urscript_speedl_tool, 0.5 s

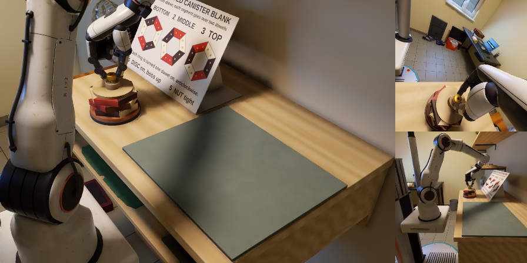R -236 532 1046, 0 100 -2, -100 0 -1, 9, tips 18 44 176, 25 86 178, 9 63 99, -14 59 88, -31 58 79. Base. Camera 661, 1 57 82, 100 -2 0

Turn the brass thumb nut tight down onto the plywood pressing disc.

speedl(in_tool([0.000, 0.000, 0.000, 0.00, 0.00, 0.00]), a=5)
rq_move(221)
set_thumb([-0.005, -0.033, 0.006])
set_index([-0.005, 0.031, 0.007])
set_middle([0.000, 0.000, 0.000])
set_ring([0.000, 0.000, 0.000])
set_little([0.000, 0.000, 0.003])
set_base([0.000, 0.000, 0.000])
